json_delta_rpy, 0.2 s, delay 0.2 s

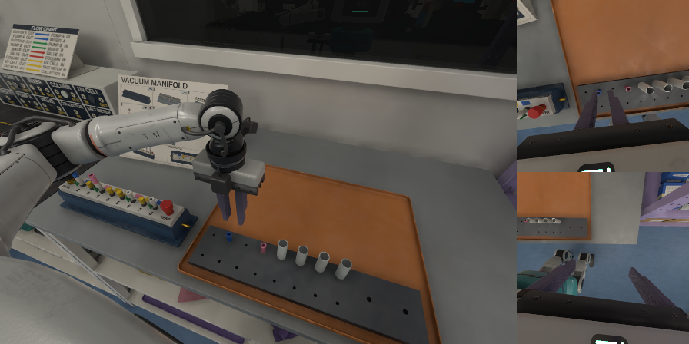R 307 -316 405, 0 0 -100, 0 -100 0, 128. L 396 229 115, 0 1 -100, 13 -99 -1, 26. Base. Head 27 42. Camera 145 38 534, 66 34 -67, 45 -89 0

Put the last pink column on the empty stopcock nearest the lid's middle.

{"left": {"position": {"x": -0.6, "y": -23.8, "z": -16.5}}}
